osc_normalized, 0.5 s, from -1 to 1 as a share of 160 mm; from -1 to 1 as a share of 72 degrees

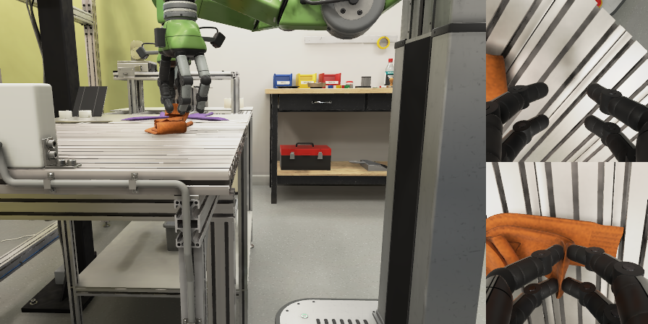R 474 -51 858, -1 3 -100, -4 -100 -3, 0, tips 19 -9 146, 18 7 146, -18 1 145, -18 -16 145. L 415 149 863, -1 0 -100, -60 80 0, 37, tips 19 26 146, 18 -26 147, -18 -26 146, -18 27 146. Base. Camera 276 848 891, 4 -98 -19, -100 -4 -1

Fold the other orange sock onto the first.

[-0.031, 0.418, 0.166, 0.068, 0.015, 0.261, 1.00, 0.000, 0.000, 0.000, 0.000, 0.000, 0.000, 0.000, 0.000, 0.000, 0.000, 0.000, 0.000, 0.231, 0.514, 0.080, -0.002, -0.002, -0.389, 0.42, 0.000, 0.000, 0.000, 0.000, 0.000, 0.000, 0.000, 0.000, 0.000, 0.000, 0.000, 0.000, 0.000, 0.000, 0.000]
